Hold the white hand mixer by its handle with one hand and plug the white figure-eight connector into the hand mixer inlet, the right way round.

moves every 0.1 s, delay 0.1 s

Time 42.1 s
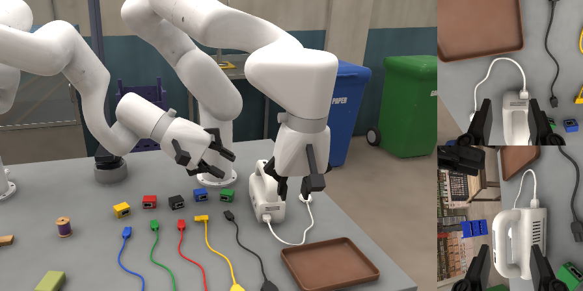C524 R500597433585548481450587497044e382515442 L536597402498599512400499491040e458506460

hold
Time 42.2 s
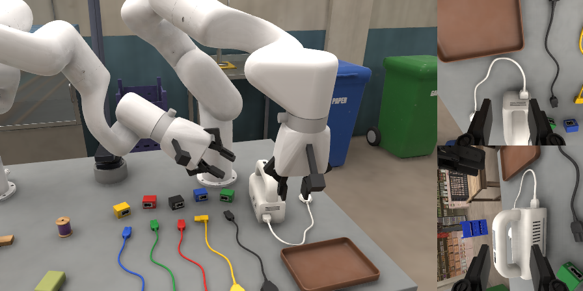C524 R500597433585548481450587497044e382515442 L536597402498599512400499491040e458506460

done
